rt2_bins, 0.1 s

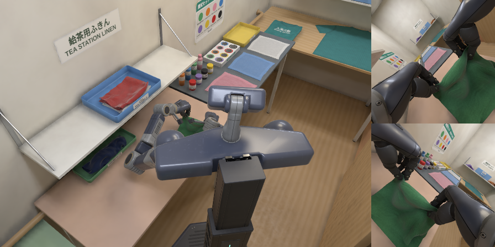R 503 -23 96, 30 1 -95, 91 -31 28, 0, tips 15 34 124, 21 49 125, 5 49 126, -13 47 122, -28 49 109. L 577 82 118, 31 -23 -92, -49 79 -36, 0, tips 16 -38 126, 23 -51 126, 4 -52 126, -13 -47 121, -28 -49 109. Base. Camera -608 246 1279, 69 -9 -72, -13 -99 0

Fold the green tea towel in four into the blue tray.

0 127 128 130 128 128 130 255 128 128 128 128 128 128 128 128 128 128 128 128 128 128 128 127 128 129 128 128 130 255 128 128 128 128 128 128 128 128 128 128 128 128 128 128 128 128 128 128
